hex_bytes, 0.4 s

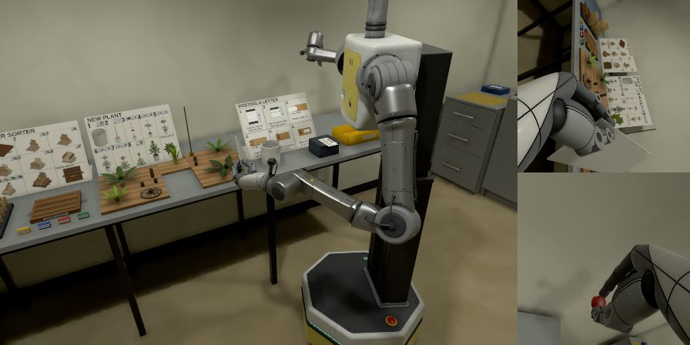R 338 379 2042, 35 87 34, 0 -36 93, 6, tips 16 37 134, 16 70 136, 7 48 70, -11 46 62. L -89 543 1097, -19 -13 97, 94 -32 14, 0, tips 18 -45 133, 25 -59 134, 7 -58 134, -11 -70 130. Base. Camera 1530, -2 47 88, 100 5 0

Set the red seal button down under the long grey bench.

7F9801804800800800FFF800800800800800800800800800800800800800800800800800800FFF8008008008008008008008008008008008003624FB775
